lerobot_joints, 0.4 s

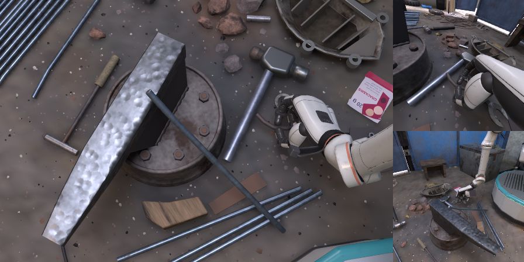R joints -25 92 86 -1 -47 48, 544 311 54, -7 39 -92, 99 16 0, 0, tips 24 53 154, 26 79 156, 9 64 87, -14 62 78, -32 60 71. Torso joints 155. Camera 192 435 1084, 28 7 -96, 23 -97 -1
{"j1.pos": -24.7, "j2.pos": 91.7, "j3.pos": 85.8, "j4.pos": -0.6, "j5.pos": -46.8, "j6.pos": 48.4, "grip.pos": 0, "thumb_x.pos": 23.7, "thumb_y.pos": 53.1, "thumb_z.pos": 154.1, "index_x.pos": 26.4, "index_y.pos": 78.9, "index_z.pos": 156.5, "middle_x.pos": 9.1, "middle_y.pos": 64.4, "middle_z.pos": 87.2, "ring_x.pos": -14.5, "ring_y.pos": 61.9, "ring_z.pos": 77.8, "little_x.pos": -32.2, "little_y.pos": 59.9, "little_z.pos": 70.8, "t1.pos": 155.2}

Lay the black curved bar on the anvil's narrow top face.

{"j1.pos": -21.7, "j2.pos": 87.4, "j3.pos": 91.1, "j4.pos": -8.1, "j5.pos": -51.2, "j6.pos": 57.6, "grip.pos": 0, "thumb_x.pos": 28.2, "thumb_y.pos": 76.1, "thumb_z.pos": 141.1, "index_x.pos": 30.7, "index_y.pos": 56.7, "index_z.pos": 141.5, "middle_x.pos": 9.1, "middle_y.pos": 63.8, "middle_z.pos": 88.7, "ring_x.pos": -14.7, "ring_y.pos": 61.9, "ring_z.pos": 78.7, "little_x.pos": -31.1, "little_y.pos": 59.3, "little_z.pos": 71.7, "t1.pos": 155.2}
